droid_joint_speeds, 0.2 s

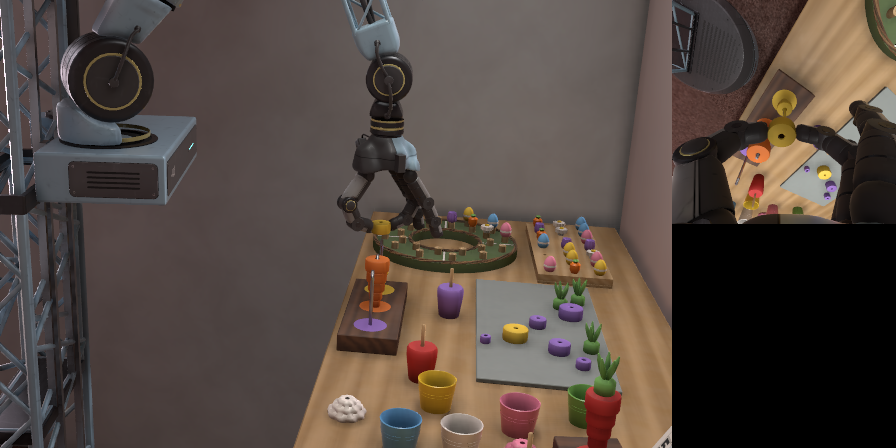R joints -21 29 -13 131 17 22 -29, 530 86 148, 0 0 -100, 92 39 0, 31, tips 0 -31 158, 30 94 177, 0 23 160, -30 99 175. Torso joints 583. Base. Camera 416 -1494 636, 2 96 -29, 100 -1 3

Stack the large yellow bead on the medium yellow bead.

[0.01, 0.03, 0.01, -0.01, 0.01, -0.01, 0.00, 0.89, 0.000, 0.000, 0.000, 0.000, 0.000, 0.000, 0.000, 0.000, 0.000, 0.000, 0.000, 0.000, 0.000, 0.000, 0.000, 0.00]
